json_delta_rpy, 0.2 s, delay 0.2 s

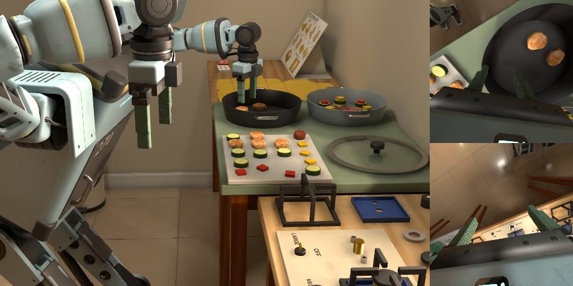R 339 -366 310, 0 0 -100, 0 100 0, 110. L 370 559 96, 0 1 -100, 44 90 1, 56. Base. Camera 606 -1213 629, -18 91 -36, 98 19 0

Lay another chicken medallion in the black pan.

{"left": {"position": {"x": 14.3, "y": -45.7, "z": -0.5}, "rotation": {"roll": 0.0, "pitch": -0.1, "yaw": -0.8}}}
